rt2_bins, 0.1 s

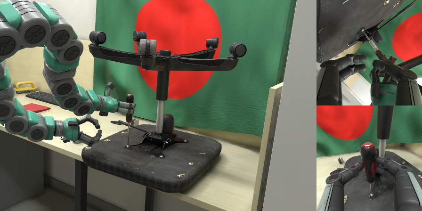R 776 -331 243, 92 -32 -22, -33 -94 -1, 25, tips 0 -21 144, 12 22 146, -12 21 146. L 683 -266 156, 75 -65 -13, 57 53 63, 12, tips 0 15 129, 12 -14 130, -12 -14 130. Camera -406 -931 591, 90 36 -25, 39 -92 7

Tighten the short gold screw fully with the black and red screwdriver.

0 128 128 128 128 128 128 234 128 128 128 128 128 128 128 128 128 128 128 128 128 128 128 230 128 128 128 128 128 128 128 128 128
